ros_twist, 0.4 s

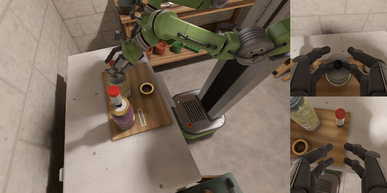R 518 -142 163, 49 10 -87, 19 -98 0, 22, tips 18 -19 147, 18 19 147, -18 19 146, -18 -19 147. L 661 22 205, 80 -9 -60, -11 -99 0, 36, tips 18 26 147, 18 -26 147, -18 -16 145, -18 15 145. Base. Camera 618 427 586, -12 -52 -85, -96 27 -3

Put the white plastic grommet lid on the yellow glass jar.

right_twist: {linear: {x: 0.000, y: -0.002, z: 0.006}, angular: {x: 0.00, y: 0.00, z: 0.00}}
right_gripper: {position: 0.062}
right_thumb: {thumb_x: 0.000, thumb_y: -0.054, thumb_z: -0.002}
right_index: {index_x: 0.000, index_y: 0.054, index_z: 0.002}
right_middle: {middle_x: 0.000, middle_y: 0.055, middle_z: 0.002}
right_ring: {ring_x: 0.000, ring_y: -0.056, ring_z: 0.002}
left_twist: {linear: {x: 0.000, y: 0.000, z: 0.000}, angular: {x: 0.00, y: 0.00, z: 0.00}}
left_gripper: {position: 0.039}
left_thumb: {thumb_x: 0.000, thumb_y: 0.005, thumb_z: 0.000}
left_index: {index_x: 0.000, index_y: -0.004, index_z: 0.000}
left_middle: {middle_x: 0.000, middle_y: -0.048, middle_z: 0.017}
left_ring: {ring_x: 0.000, ring_y: 0.044, ring_z: 0.017}
cmd_vel: {linear: {x: 0.000, y: 0.000}, angular: {z: 0.000}}
